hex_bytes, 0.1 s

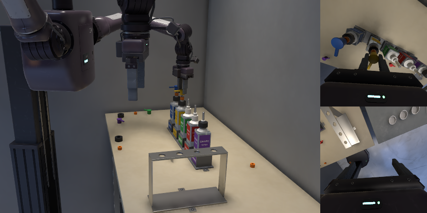R -55 184 741, 0 100 0, -8 0 -100, 110. L 112 385 1513, 0 100 -1, 55 -1 -83, 27. Base. Camera 634, 0 29 96, 100 -1 0

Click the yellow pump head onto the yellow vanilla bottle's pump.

8008008008008008000008017F780E800800800FF1800800800
